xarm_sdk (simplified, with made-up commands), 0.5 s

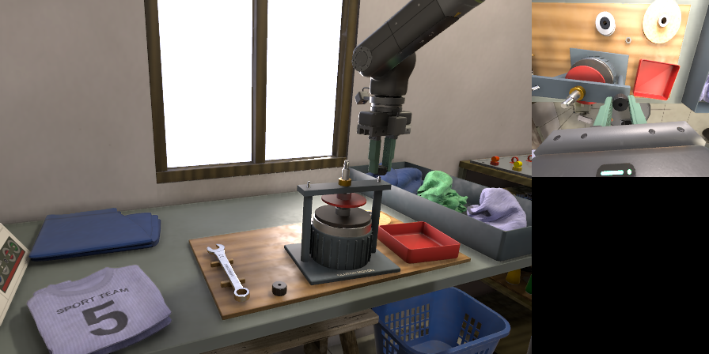R 551 28 228, 0 0 -100, 0 -100 0, 28. Base. Camera -19 618 423, 85 -45 -28, -47 -88 2
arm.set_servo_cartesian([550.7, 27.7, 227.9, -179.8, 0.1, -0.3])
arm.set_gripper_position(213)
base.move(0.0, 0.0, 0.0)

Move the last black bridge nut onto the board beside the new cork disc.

arm.set_servo_cartesian([624.8, 8.5, 199.8, -180.0, -0.1, -19.9])
arm.set_gripper_position(9)
base.move(-0.1, -0.1, 0.0)
